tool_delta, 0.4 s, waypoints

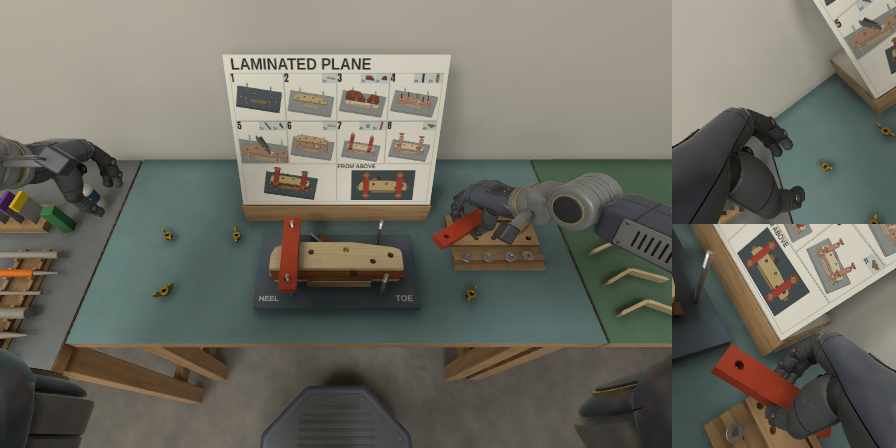R 272 575 370, -1 100 3, -54 -3 84, 27, tips 15 24 125, 24 66 126, 6 66 125, -10 42 57, -22 41 52. L -376 423 328, 0 100 0, -1 0 -100, 43, tips 15 -18 125, 24 -75 126, 6 -76 125, -10 -40 66, -21 -39 59. Base. Head 0 57. Camera 666, 0 84 54, 100 0 0

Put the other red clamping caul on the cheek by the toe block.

R556497480500502467486t501516496i499491498m500492497r499501499l500501499 L500500500500500500501t500500500i500501500m500501500r500500499l500500499 B500500500
